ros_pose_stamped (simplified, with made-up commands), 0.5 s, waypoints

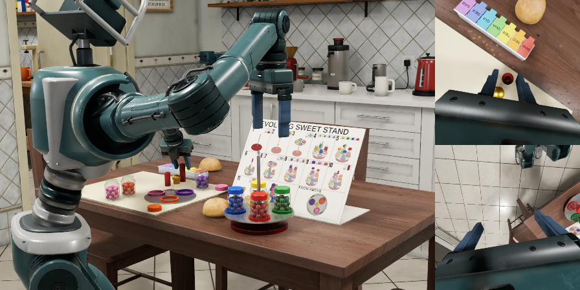R 339 -362 370, -1 0 -100, 0 100 0, 110. L 486 678 68, 35 42 -84, 77 -63 0, 38. Base. Camera -233 -1522 575, 36 92 -18, 93 -37 -2
right_pose: {position: {x: 0.3388, y: -0.3621, z: 0.3703}, orientation: {x: 0.000, y: -1.000, z: -0.002, w: 0.004}}
right_gripper: {position: 0.1100}
left_pose: {position: {x: 0.4859, y: 0.6781, z: 0.0684}, orientation: {x: -0.866, y: -0.410, z: -0.258, w: 0.122}}
left_gripper: {position: 0.0384}
base: {forward: 0.0000, left: 0.0000, turn_left: 0.000}

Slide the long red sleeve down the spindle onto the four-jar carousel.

left_pose: {position: {x: 0.4859, y: 0.6782, z: 0.0693}, orientation: {x: -0.866, y: -0.411, z: -0.258, w: 0.122}}
left_gripper: {position: 0.0134}
base: {forward: 0.0001, left: -0.0001, turn_left: 0.000}
